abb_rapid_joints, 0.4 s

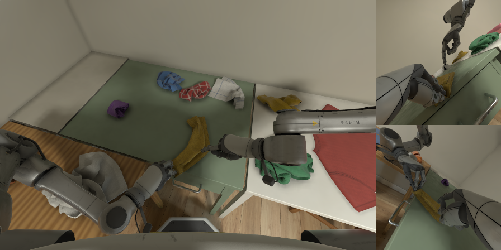R joints 56 73 -82 136 -147 26 -139, 388 -121 838, 12 21 -97, 47 85 24, 0, tips 27 86 102, 31 119 131, 5 43 70, -11 41 64. L joints 45 48 -124 127 -64 -78 115, 348 65 789, 50 -35 -79, -65 45 -61, 0, tips 18 -48 134, 27 -57 137, 6 -58 132, -11 -51 129. Torso joints 700. Base. Head 0 53. Camera 128 0 1389, 60 0 -80, 0 -100 0
T_ROB_R: MoveAbsJ [55.8,73.0,-82.4,135.8,-147.1,26.1,-139.5], vmax, fine, tool0;
T_ROB_R: g_MoveTo 0.0;
T_ROB_R: Set_thumb [27.3,85.7,101.7];
T_ROB_R: Set_index [30.7,118.9,131.4];
T_ROB_R: Set_middle [5.4,42.9,70.2];
T_ROB_R: Set_ring [-11.0,40.5,63.7];
T_ROB_L: MoveAbsJ [45.3,48.4,-123.9,126.6,-64.3,-77.7,115.1], vmax, fine, tool0;
T_ROB_L: g_MoveTo 0.0;
T_ROB_L: Set_thumb [18.0,-47.7,134.4];
T_ROB_L: Set_index [27.3,-56.8,136.5];
T_ROB_L: Set_middle [5.6,-58.1,131.7];
T_ROB_L: Set_ring [-10.7,-50.8,129.1];
Set_torso [699.6];
Set_base [0.0,0.0,0.0];
Set_head [0.0,53.3];

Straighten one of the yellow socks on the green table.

T_ROB_R: MoveAbsJ [55.7,73.0,-82.4,135.7,-147.2,26.1,-139.5], vmax, fine, tool0;
T_ROB_R: Set_thumb [27.1,85.3,102.3];
T_ROB_R: Set_index [30.6,118.9,131.4];
T_ROB_R: Set_middle [5.5,42.9,69.0];
T_ROB_R: Set_ring [-11.0,40.6,63.6];
T_ROB_L: MoveAbsJ [50.0,49.5,-123.3,134.9,-49.5,-76.0,108.1], vmax, fine, tool0;
T_ROB_L: Set_thumb [23.4,-85.7,112.6];
T_ROB_L: Set_index [18.2,-30.9,123.6];
T_ROB_L: Set_middle [5.6,-55.0,130.3];
T_ROB_L: Set_ring [-10.7,-50.6,129.0];
Set_base [0.1,0.0,0.0];
Set_head [0.1,53.4];
